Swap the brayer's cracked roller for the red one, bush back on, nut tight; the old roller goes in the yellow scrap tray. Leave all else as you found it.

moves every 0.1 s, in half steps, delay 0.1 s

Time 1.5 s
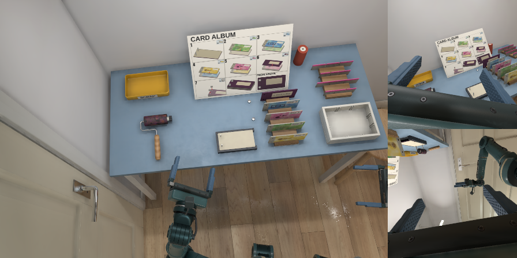C567 R617783313401507509492509401110e682825250 L483747325520507598588543479110e464816258

hold
R500496500 L500496500
R500484500e500484500 L500484500e500484500
R500470500e500468500 L500470500e503470499
R500458500e500458500 L500458500e500458500
R500450500e501456503 L500450500e495450502
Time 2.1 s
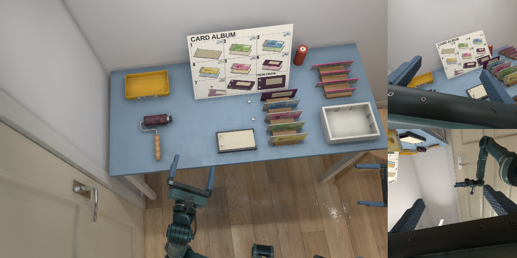C567 R617778313401507509492509401110e682821250 L483742325520507598588543479110e463812258

R500450500e501456503 L500450500e495450502
R500456500e501458503 L500456500e497456501
R500464500e500462500 L500462500e500462500
R500462500e500462500 L500462500e500462500
R500462500e500462500 L500462500e501464498
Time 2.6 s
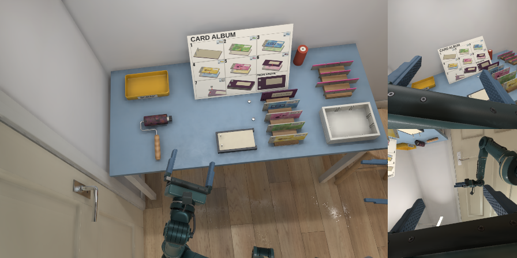C567 R617766313401507509492509401110e682809250 L483729325521507598588543479110e463799259

R500462500e501462498 L500462500e503464499
R500462500e501460498 L500462500e502462501
R500462500e500462500 L500462500e503464499
R500470500e498466495 L500470500e505470498
R500486500e498478495 L500486500e508486497
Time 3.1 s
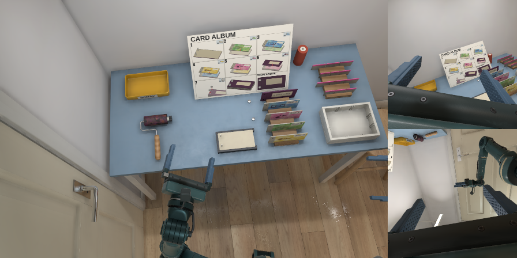C567 R617755313401507509491509401110e682798250 L483718325521507598588543479110e463788259

hold
hold
L500498500
hold
hold
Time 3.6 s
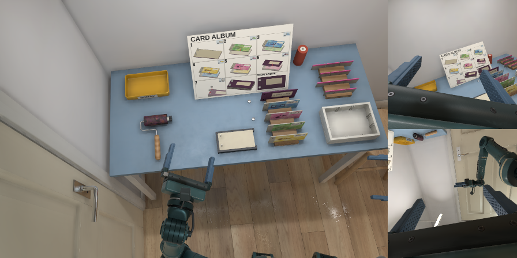C567 R617754313401507509491509401110e682796249 L483717325520507598588543479110e464787258

R500498500 B502501504
B506504514
B511507527
B516511541
B520514552
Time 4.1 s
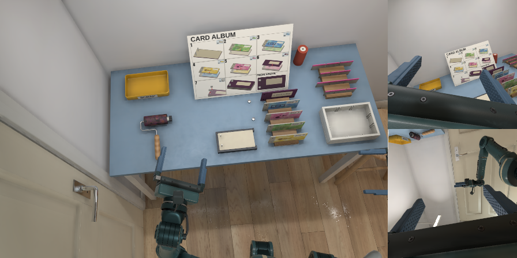C567 R610754319400507503497509400110e679795257 L475717323515507599589543484110e461786256

B524516561
B526518567
B528520570
B528520572
B527519571
